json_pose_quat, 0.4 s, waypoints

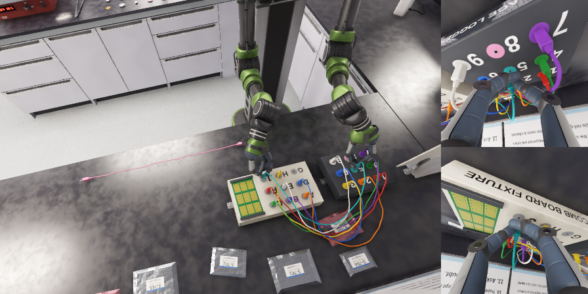R 632 -319 87, 52 6 -85, -40 90 -18, 0, tips 0 -6 145, 12 -1 144, -12 15 147. L 687 43 86, 53 -8 -85, 42 89 18, 0, tips 0 4 144, 12 1 144, -12 -16 148. Base. Camera 972 -511 920, -51 7 -86, 24 97 -6
{"right": {"position": [0.632, -0.319, 0.087], "rotation": [0.269, -0.223, 0.937, -0.033], "gripper": 0.000, "thumb": [0.000, -0.006, 0.145], "index": [0.012, -0.001, 0.144], "middle": [-0.012, 0.015, 0.147]}, "left": {"position": [0.687, 0.043, 0.086], "rotation": [0.277, 0.235, 0.931, 0.028], "gripper": 0.000, "thumb": [0.000, 0.004, 0.144], "index": [0.012, 0.001, 0.144], "middle": [-0.012, -0.016, 0.148]}, "base": [0.000, 0.000, 0.000]}

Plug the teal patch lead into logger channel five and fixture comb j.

{"right": {"position": [0.632, -0.319, 0.082], "rotation": [0.269, -0.222, 0.937, -0.032], "thumb": [0.000, 0.008, 0.138], "index": [0.012, -0.007, 0.140], "middle": [-0.012, -0.006, 0.137]}, "left": {"position": [0.687, 0.044, 0.082], "rotation": [0.278, 0.233, 0.932, 0.025], "thumb": [0.000, -0.010, 0.136], "index": [0.012, 0.008, 0.140], "middle": [-0.012, 0.002, 0.141]}}
